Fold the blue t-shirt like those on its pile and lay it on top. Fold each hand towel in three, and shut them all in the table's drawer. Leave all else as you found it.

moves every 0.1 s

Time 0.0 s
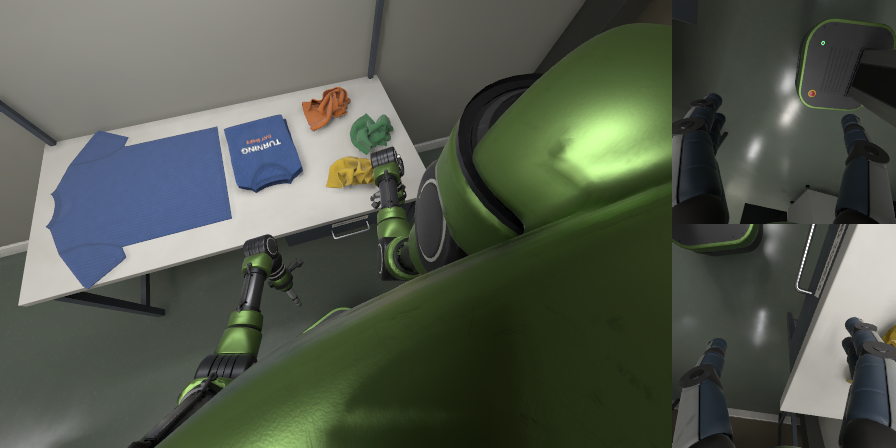C566 R548729366500600500441500581126t500425646i512574647m488574647e537653296 L456742300500600500559500419126t500575645i512426647m488426647e447652234 E464566

R500499499t500501500i500499500m500499500 L500499499t500499500i500501500m500501500
R499498501502501499500t500509500i500491500m500491500 L497499499501498501500t500491500i500509500m500509500
R499497505505504498500t500512500i500488500m500488500 L492497500501495502500t500488500i500512500m500512500
R497495510509507497500t500511499i500489499m500489499 L485495501502491504500t500489500i500511500m500511500
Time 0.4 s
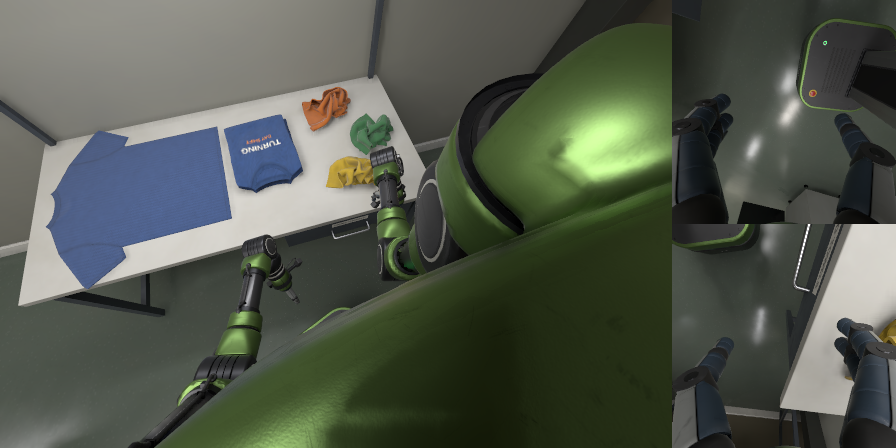C566 R547729367501600503443498582111t500435646i512563647m488563647e536653296 L455741300499600500561501421112t500565646i512436647m488436647e447653234 E464566

R496493515512511496500t500510499i500490499m500490499 L479493503502487506500t500489500i500511500m500511500
R496491518515514495500t500511500i500489500m500489500 L475491503502483507500t500489500i500511500m500511500
R496490519516515495500t500512500i500488500m500488500 L473490503502482507500t500489500i500511500m500511500
R496489519517516495500t500512500i500488500m500488500 L472489501502481507500t500489500i500511500m500511500
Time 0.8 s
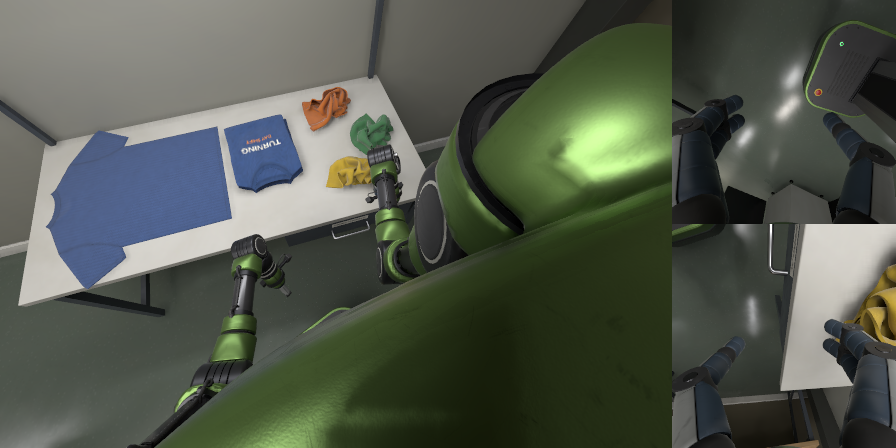C566 R547726374509598519456487589084t500449645i512550647m488550647e536653295 L447739302491600502575508434085t500552646i512449647m488449647e446653231 E464566

R495487518516516496500t500512500i500488500m500488500 L473489500503481507500t500489500i500511500m500511500
R495486517516517496500t500512500i500488500m500488500 L473489499502481507500t500489500i500511500m500511500
R495485515516517497500t500512500i500488500m500488500 L473488499502481507500t500489500i500511500m500511500
R495485514516517498500t500503500i500497500m500497500 L474488497502480507500t500489500i500511500m500511500
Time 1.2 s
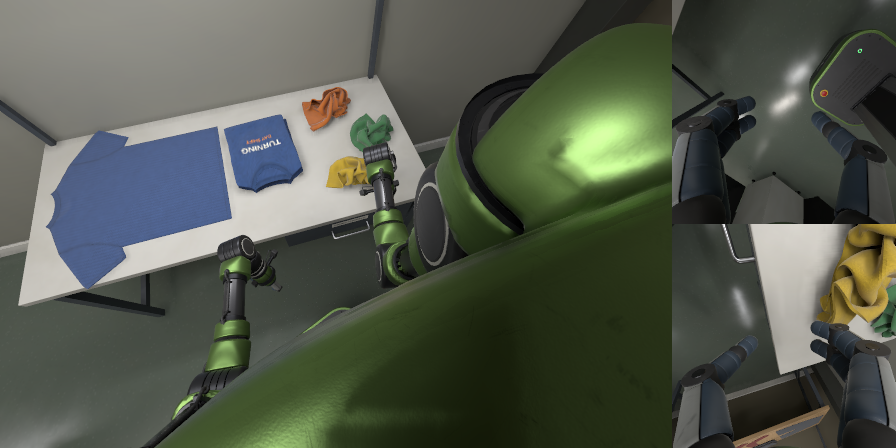C566 R545722381519592534473472592055t500463646i512536647m488536647e536654293 L437735302483598501587516453059t500538646i512463647m488463647e445654228 E464566

R495484513516517499500t500514498i500490499m500490499 L474487496502480507500t500492498i500506499m500506499
R495484511515518499500t500502500i500498500m500498500 L475486495502480506500t500497500i500503500m500503500
R495483510515518500500t500513497i500489498m500489498 L475486495502480505500t500492499i500506499m500506499
R495483509514519501500t500498501i500499501m500499501 L476486493502480505500t500484496i500513497m500513497
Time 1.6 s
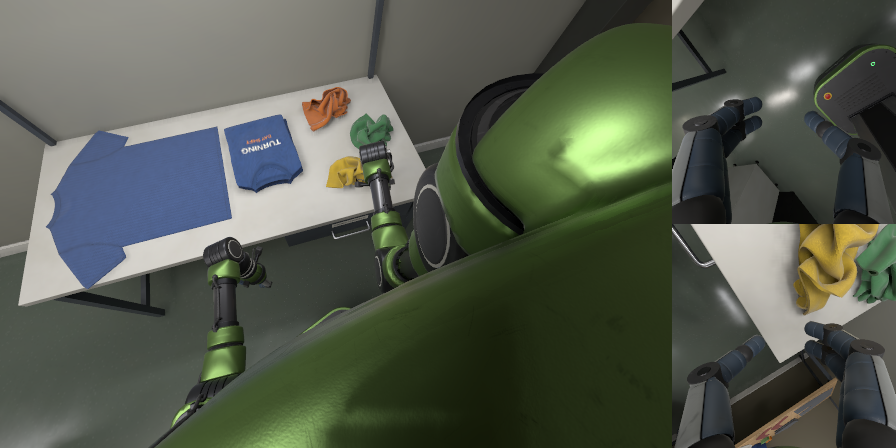C566 R544717385527586544490457590043t500470645i512530646m488530646e535654290 L429731301477597499593522472047t500532645i512468646m488468646e445654224 E464566

R495483507514519501500t500498501 L476486493502480505500t500496499i500504499m500504499
R494483506513519502500i500503501m500503501 L477485492502480505500t500506501i500497501m500497501
R494483504513519502500 L478485491502479505500
R493483503513519503500 L479485490502479504500i500496501m500496501
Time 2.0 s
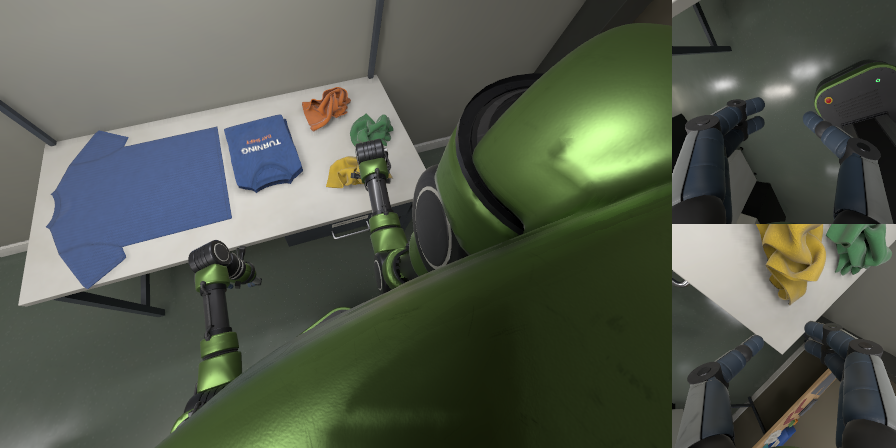C566 R542711388537578550513442581045t500468646i512531647m488531647e535654289 L420725298472596494596528499043t500531645i512470646m488470646e445655220 E464566

R494483502512519504500 L479485489502479504500
R493484500512519505500 L480485488502479503500
R493484499511519505500 L481485488502479503500
R492485497511520505500 L482484489502479503500
